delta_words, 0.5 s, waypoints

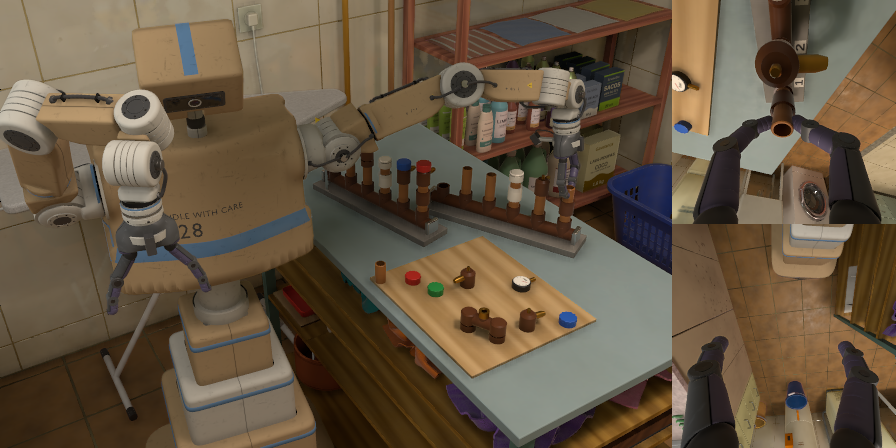R -305 711 932, 0 100 0, 94 0 35, 126, tips 0 -74 146, 0 74 147. L 517 875 1509, 13 98 -12, 57 2 82, 16, tips 0 15 144, 0 -18 145. Base. Camera 1826, -2 53 85, 100 4 0

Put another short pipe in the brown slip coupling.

R left 2 tipaway 0 L left 2 down 12 tipaway 0 close 14t500462474i500554456 B500500500
